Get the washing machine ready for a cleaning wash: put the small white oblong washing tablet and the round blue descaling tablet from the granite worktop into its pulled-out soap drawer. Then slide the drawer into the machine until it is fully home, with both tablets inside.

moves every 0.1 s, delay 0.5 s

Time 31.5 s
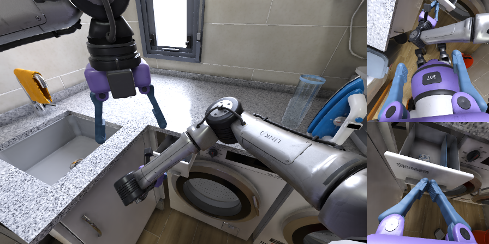C536 R482631354532557576592500461000e530558332 L475549309500600500593500538100e405514276

R515499536
R515499537e518498505
R515499536e517502504
R514500532
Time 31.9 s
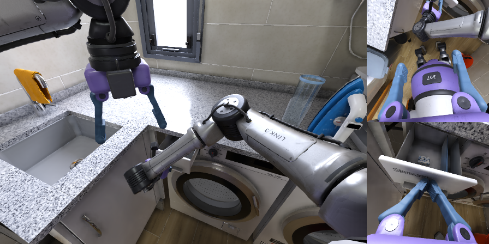C536 R486632364532557576592500461000e535556334 L475549309500600500593500538100e405514276

R512500528
R509500520
R505500513
R504500508
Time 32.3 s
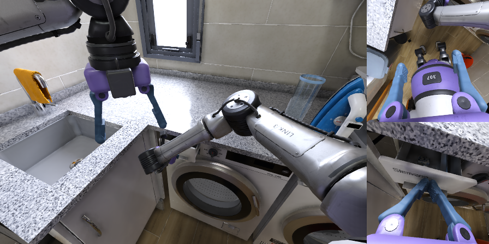C536 R493631379532557575592500461000e542555336 L475549309500600500593500538100e405514276

R503500506
R501500503
hold
hold
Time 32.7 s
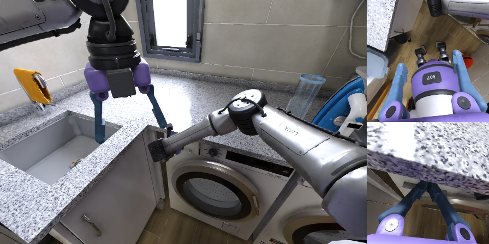C536 R497631389532557576592500461000e545555336 L475549309500600500593500538100e405514276

R495499490500500500540
R490496476500500500540
R484490463500500500540
R482485458500500500540
R484485462500500500540
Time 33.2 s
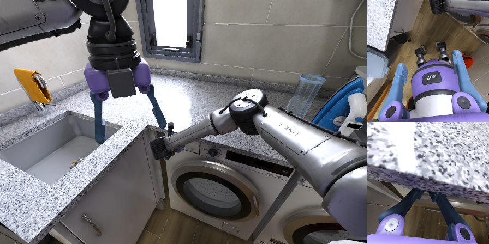C536 R498631390532557576592500461000e545554337 L475549309500600500593500538100e405514276

R488488470500500500540
R493493483500500499540
R497498495500501499540
R500500500500501500540
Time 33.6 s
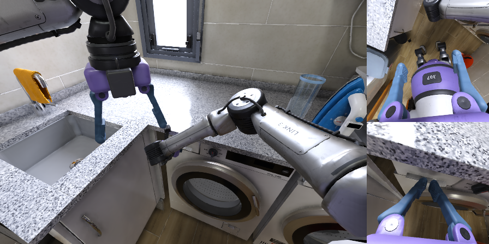C536 R492628378531557576592500462029e542553336 L475549309500600500593500538100e405514276

R500500500500500500519
R500500500
hold
hold
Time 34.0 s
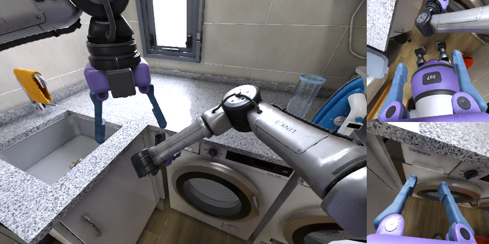C536 R488624367531557576592500462072e539551336 L475549309500600500593500538100e405514276

hold
hold
hold
hold
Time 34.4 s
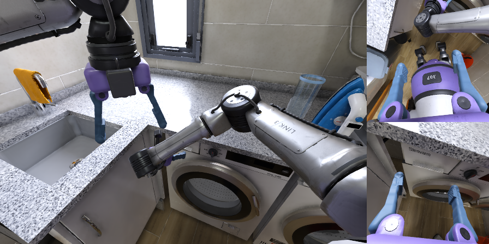C536 R488624367532557576592500462100e539551336 L475549309500600500593500538100e405514276

hold
hold
hold
hold
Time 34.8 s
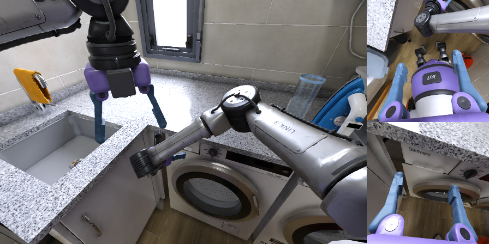C536 R488624367532557576592500462100e539551335 L475549309500600500593500538100e405514276

hold
hold
hold
hold
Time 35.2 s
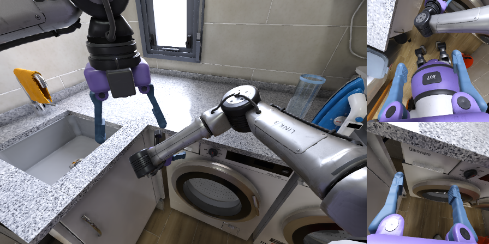C536 R488624367532557576592500462100e539551335 L475549309500600500593500538100e405514276

done
